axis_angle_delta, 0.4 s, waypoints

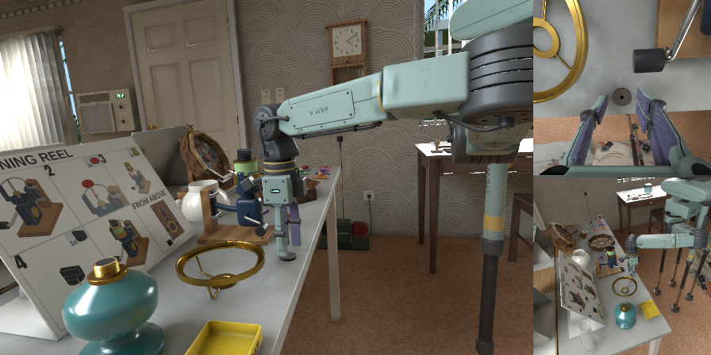R 650 63 34, -1 0 -100, -31 -95 0, 46. Camera 653 715 306, 4 -98 -20, -100 -2 -8

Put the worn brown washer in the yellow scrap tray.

position: -0.1 0.0 -1.4; rotation: 0.05 -0.42 -0.91 0.3; gripper: 4.3
